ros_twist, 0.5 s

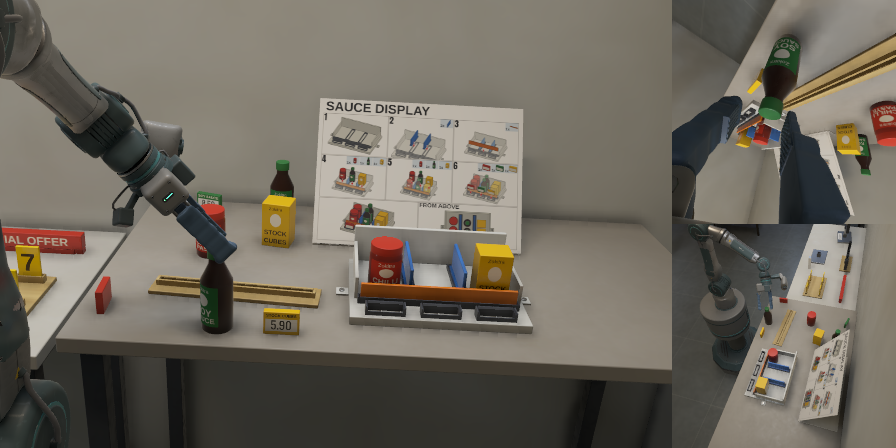R 307 -348 145, -6 -64 -77, 100 -10 0, 52. Base. Camera -615 10 581, 78 -49 -38, -51 -86 5

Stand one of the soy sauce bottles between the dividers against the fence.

twist: {linear: {x: -0.010, y: -0.004, z: -0.020}, angular: {x: 0.00, y: -0.01, z: 0.00}}
gripper: {position: 0.042}
cmd_vel: {linear: {x: 0.000, y: 0.000}, angular: {z: 0.000}}
